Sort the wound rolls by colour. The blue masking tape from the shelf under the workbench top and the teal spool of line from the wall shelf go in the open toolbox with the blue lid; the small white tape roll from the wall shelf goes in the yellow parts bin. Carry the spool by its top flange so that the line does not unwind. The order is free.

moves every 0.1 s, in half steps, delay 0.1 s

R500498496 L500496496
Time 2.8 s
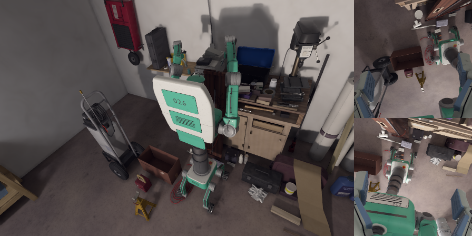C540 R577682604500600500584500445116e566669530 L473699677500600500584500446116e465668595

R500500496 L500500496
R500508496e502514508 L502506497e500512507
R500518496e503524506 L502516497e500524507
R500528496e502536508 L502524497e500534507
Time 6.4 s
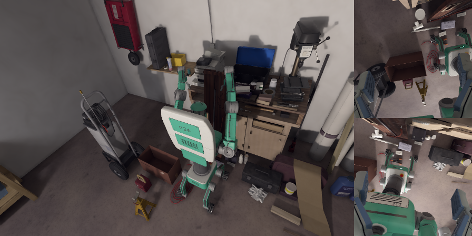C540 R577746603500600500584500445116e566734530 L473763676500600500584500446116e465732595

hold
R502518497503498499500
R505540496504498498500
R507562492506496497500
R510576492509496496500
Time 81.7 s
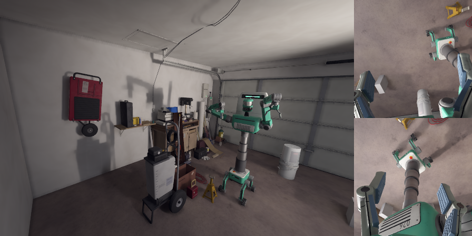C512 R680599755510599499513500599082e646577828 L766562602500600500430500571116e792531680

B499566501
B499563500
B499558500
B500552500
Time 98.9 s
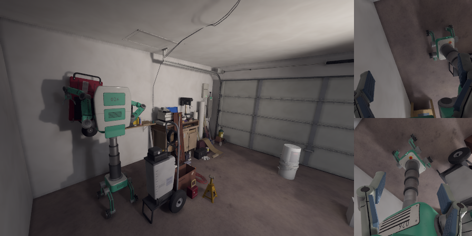C512 R278599796499599490599500487082e352578831 L126562711500600500571500570116e204531686

B512427500
B512425500
B512425499
B512425499
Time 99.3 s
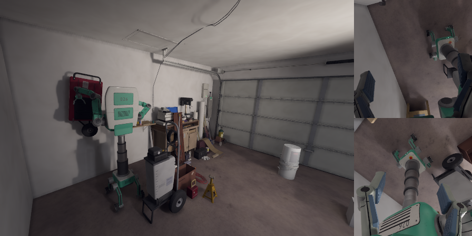C512 R297599821499599490599500487082e371577855 L144562736500600500571500570116e222531710

B512427499
B511428500
B511431499
B511433499
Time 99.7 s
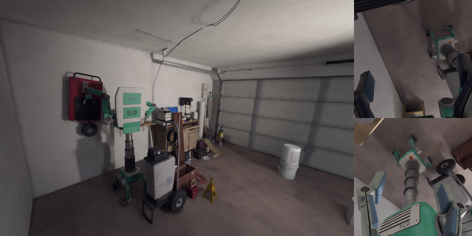C512 R316599847499599490599500487082e389577880 L163562762500600500571500570116e241531735

B510437499
B509442500
B508447500
B508452500
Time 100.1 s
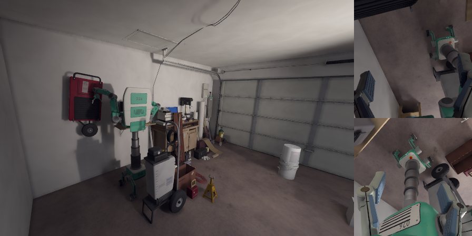C512 R333599868499599490599500487082e405577901 L180562784500600500572500570116e257531756

B507458500
B506465499
B504472499
B503478500
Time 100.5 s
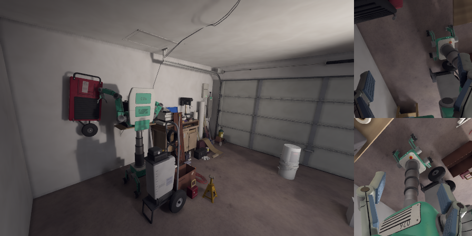C512 R344599883499599490599500487082e416577916 L191562798500600500572500570116e267531771

B502485500
hold
hold
hold
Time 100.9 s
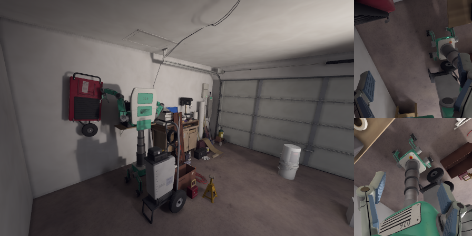C512 R348599888499599490599500487082e420576921 L195562804500600500572500570116e271531776

hold
hold
hold
hold
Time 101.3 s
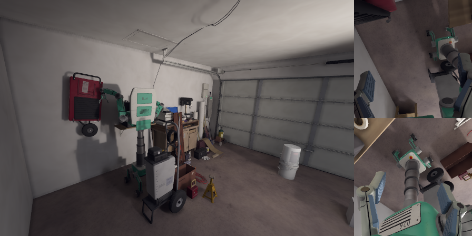C512 R347598886499599490599500487082e420577921 L193562802500600500572500570116e271531776

hold
hold
hold
hold
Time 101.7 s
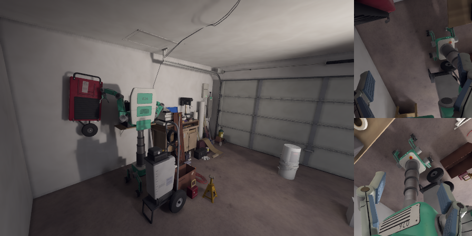C512 R348599888499599490599500487082e421577921 L195562803500600500572500570116e272531777

R481504500
R460512508498498499500
R434524515496496501500
R419530518496494501500
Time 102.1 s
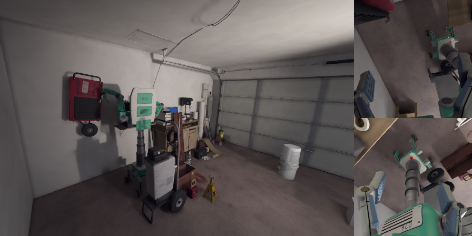C512 R344600889499599489599500487082e418577921 L195562803500600500572500570116e272531776

R410534520
R407534521497496501500
R405536520495494503500
R405536522495494503500
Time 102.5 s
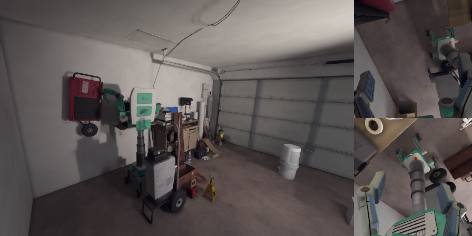C512 R326607893500599486600499490082e404577924 L194562803500600500572500570116e272531776

R407536523497494501500
R407538523497496501500e418522501
R412546520497496503500
R419558518497496503500
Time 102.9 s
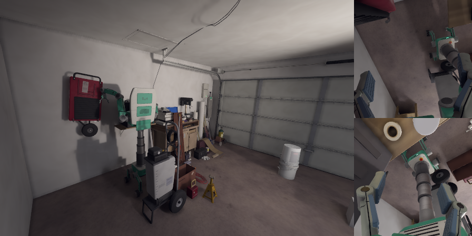C512 R307615899500598483600499494082e388580924 L194562803500600500572500570116e272531776

R433572514
R447584508499498502500
R465594504499498502500
R479598502
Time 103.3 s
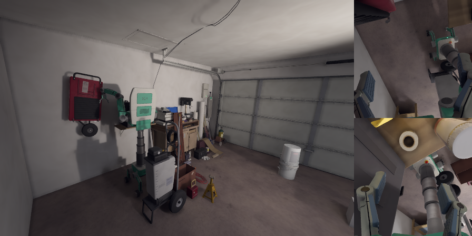C512 R292630902500598481600499497082e376587924 L194562803500600500572500570116e272531776

R486596498
R490588497
R494568498
R496546499
